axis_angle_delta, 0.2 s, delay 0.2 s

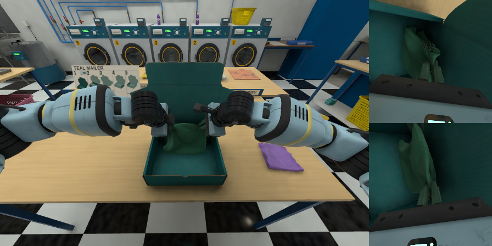R 566 -73 155, 50 34 -80, 85 0 53, 7. L 566 63 151, 52 -19 -84, 85 0 53, 7. Base. Head 0 42. Camera 192 0 512, 74 0 -67, 0 -100 0

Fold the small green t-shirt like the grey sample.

right position: -0.3 0.0 0.0; rotation: 0.16 -0.92 0.35 0.1; gripper: 0.6
left position: -0.3 0.0 -0.1; rotation: -0.24 -0.92 0.33 0.1; gripper: 0.4
base: 0.0 0.0 0.0
